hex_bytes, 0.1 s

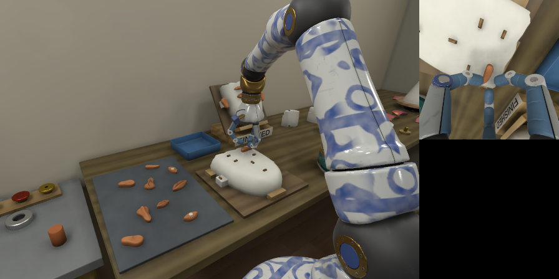R 130 355 728, 0 100 0, -41 -1 91, 21, tips 0 -19 133, 16 9 132, -16 9 132. Base. Camera 431, 1 42 91, 100 -1 0

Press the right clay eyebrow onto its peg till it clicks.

80A7EF807800800800E398008268007D87EB7FE81D7F27FF800800800
